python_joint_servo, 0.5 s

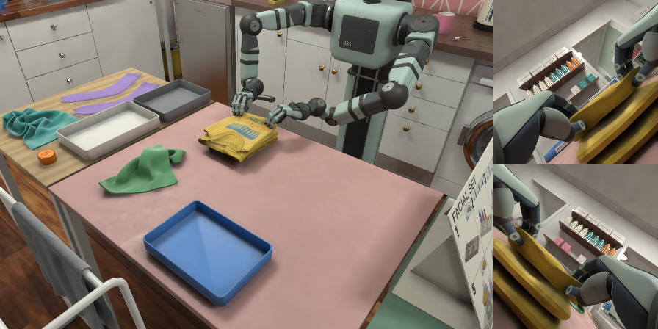R joints 93 31 9 94 -84 41 -88, 590 -201 863, 76 32 -57, 57 9 82, 4, tips 14 33 104, 18 50 106, 3 49 105, -11 46 103. L joints 66 11 63 84 -62 48 -117, 588 -77 866, 75 -34 -57, -58 9 -81, 4, tips 14 -34 103, 17 -51 105, 3 -51 105, -11 -47 103. Torso joints 682. Base. Camera 1529 579 1534, -63 -50 -59, -63 78 0
right.servo_j([1.615, 0.548, 0.160, 1.635, -1.467, 0.709, -1.531])
right.gripper.move(0.004)
right.move_thumb(0.014, 0.033, 0.104)
right.move_index(0.018, 0.050, 0.106)
right.move_middle(0.003, 0.049, 0.105)
right.move_ring(-0.011, 0.046, 0.103)
left.servo_j([1.144, 0.188, 1.105, 1.467, -1.087, 0.830, -2.047])
left.gripper.move(0.004)
left.move_thumb(0.014, -0.034, 0.103)
left.move_index(0.017, -0.051, 0.105)
left.move_middle(0.003, -0.051, 0.105)
left.move_ring(-0.011, -0.047, 0.103)
torso.move(0.682)
base.move(0.000, 0.000, 0.000)

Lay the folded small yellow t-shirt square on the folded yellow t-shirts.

right.servo_j([1.514, 0.609, 0.284, 1.602, -1.448, 0.640, -1.604])
right.gripper.move(0.001)
right.move_thumb(0.016, 0.053, 0.094)
right.move_index(0.017, 0.036, 0.100)
right.move_middle(0.003, 0.044, 0.103)
right.move_ring(-0.010, 0.040, 0.101)
left.servo_j([1.102, 0.163, 1.069, 1.408, -1.152, 0.791, -2.062])
left.gripper.move(0.000)
left.move_thumb(0.015, -0.051, 0.096)
left.move_index(0.017, -0.038, 0.100)
left.move_middle(0.004, -0.046, 0.102)
left.move_ring(-0.010, -0.045, 0.102)
torso.move(0.683)
